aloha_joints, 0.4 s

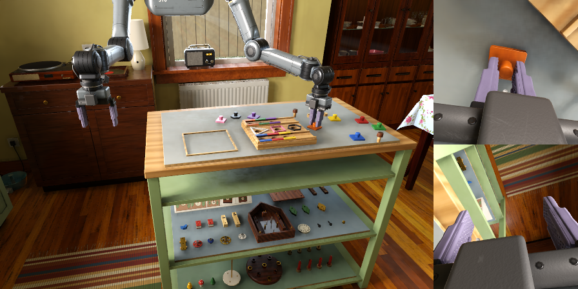R joints 30 2 3 68 0 -98 -3, 596 -277 146, 0 0 -100, 0 -100 0, 94. L joints 14 15 41 65 -22 -85 -76, 415 577 36, 0 0 -100, -81 -58 0, 21. Torso joints 649. Base. Camera 1576 74 542, -89 5 -45, 6 100 -1
[0.247, 0.266, 0.722, 1.129, -0.387, -1.483, -1.327, 0.23, 0.519, 0.027, 0.049, 1.195, -0.006, -1.715, -0.050, 1.00, 0.649, 0.000, 0.000, 0.000]

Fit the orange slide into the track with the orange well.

[0.248, 0.255, 0.739, 1.173, -0.400, -1.524, -1.326, 0.15, 0.519, 0.027, 0.049, 1.195, -0.006, -1.714, -0.049, 1.00, 0.649, 0.000, 0.000, 0.000]
